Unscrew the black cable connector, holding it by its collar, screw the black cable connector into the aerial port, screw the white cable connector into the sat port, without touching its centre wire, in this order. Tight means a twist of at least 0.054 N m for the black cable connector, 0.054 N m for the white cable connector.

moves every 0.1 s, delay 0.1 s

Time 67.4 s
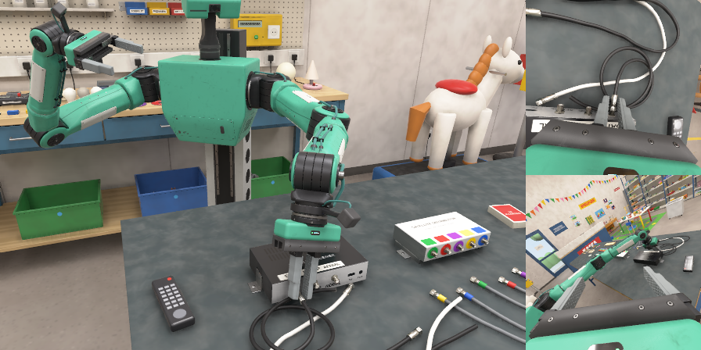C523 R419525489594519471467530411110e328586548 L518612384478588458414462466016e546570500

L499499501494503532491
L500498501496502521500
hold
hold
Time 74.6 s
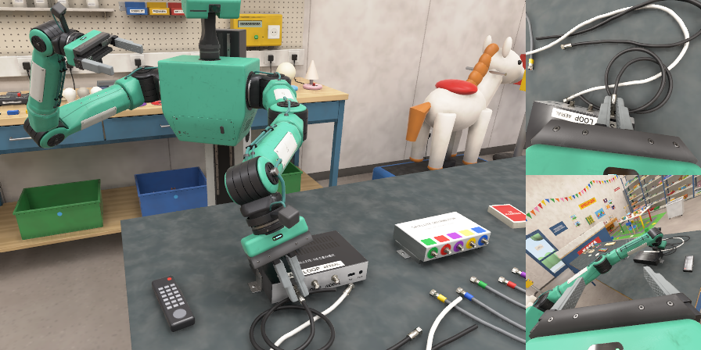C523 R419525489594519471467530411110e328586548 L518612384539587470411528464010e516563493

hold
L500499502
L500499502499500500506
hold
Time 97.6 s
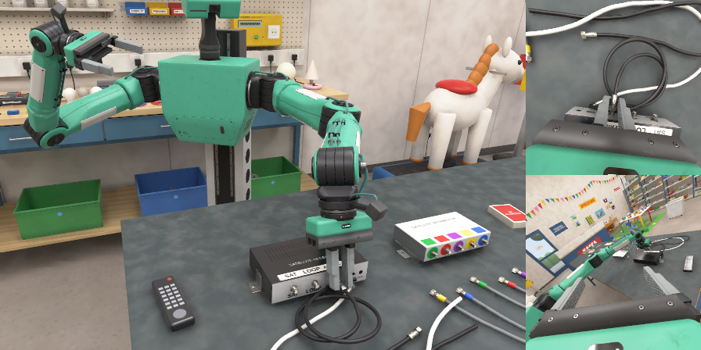C523 R419525489594519471467530411110e328586548 L538613392519595474407509464016e545563499

L499497503510500467491
L499497503506500478500
R500499502 L500497503
hold
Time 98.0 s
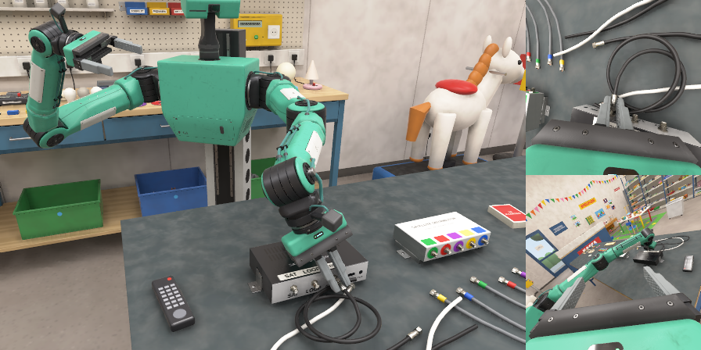C523 R419525489594519472467530411110e327586548 L538612392548586483415541466011e528563494

R501499502 L500498503499500502500
L500499502496500514500
L500500502492500527500e545498510
L500500502490500533500
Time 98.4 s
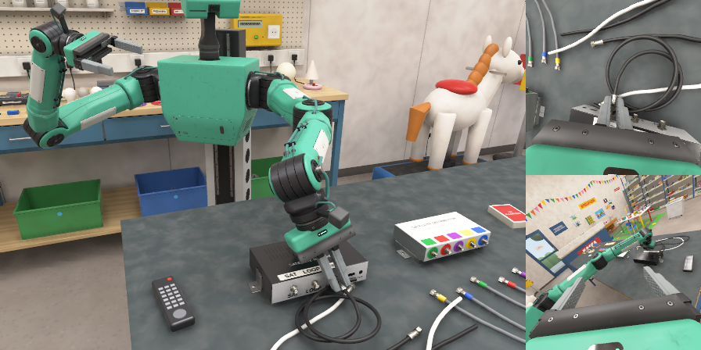C523 R419525489594519471467530411110e328586548 L538612392536591479411528465010e532563495

L500499502490500534500
L499499502490500534500
R499499501 L499499502489500534500
L499499501489500534500
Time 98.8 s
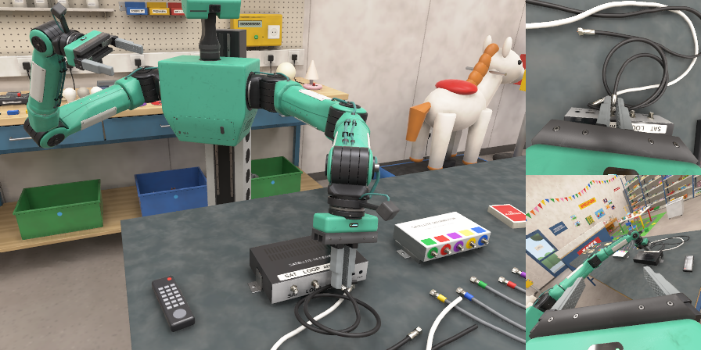C523 R419525489594519471467530411110e328586548 L537612392484591461411469465010e560568506

L499499501490501532506
L500498501494501520500
L500499501498500507500
hold
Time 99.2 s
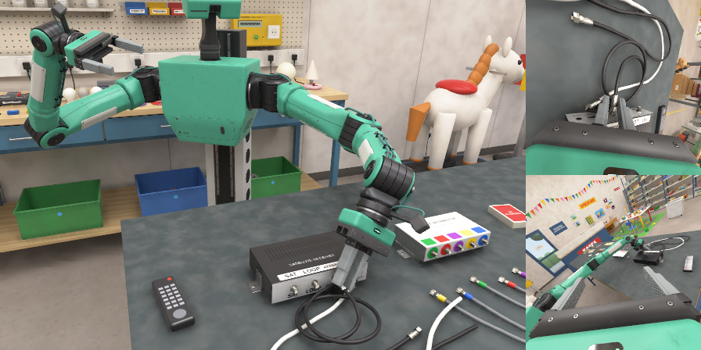C523 R420525489594519471467530411110e327586548 L537612392458577453425441470016e567576511

L499499502501500497500
L500500502505500486500
L500499502508499473500
L498498502510499466500e464473479
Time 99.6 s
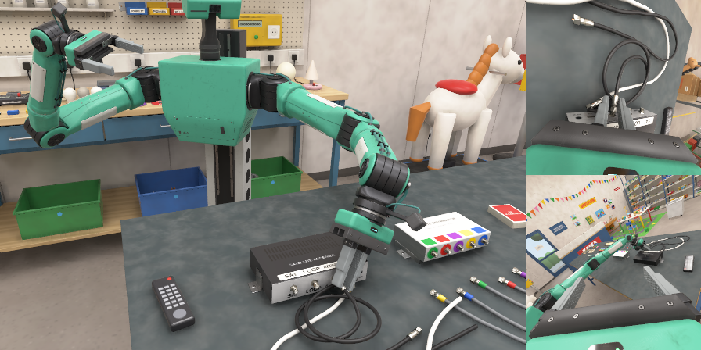C523 R420525489594519471467530411110e328586548 L538613392468584457418452468016e565574510

L499497503511499465500
L501497502511500465500
L501498502511500464500
L500498502511500464500
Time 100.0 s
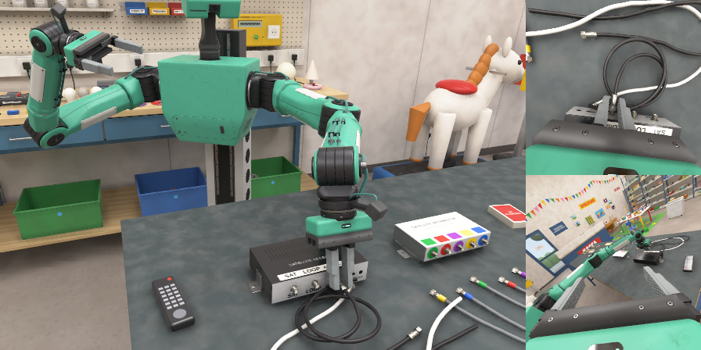C523 R419525489594519471467530411110e327586548 L538613392519595474407509464016e545563499

L499497503510500466491
L499497503506500478500
hold
L500497503
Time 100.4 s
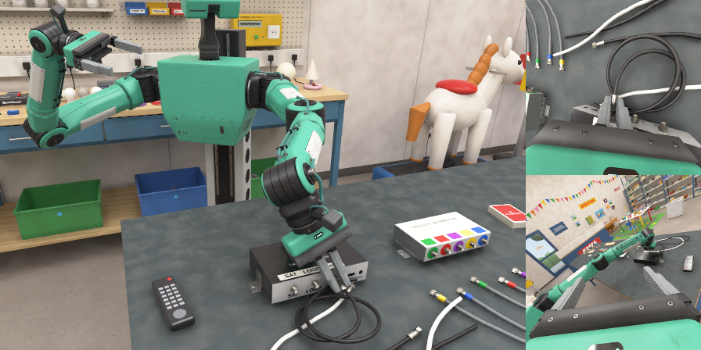C523 R419525489594519472467530411110e328586548 L538613392548586483415540466010e527563494

L500498503499500502500
L500498503496500513500
L499499503492500526500
L499499503490500534500e557505515
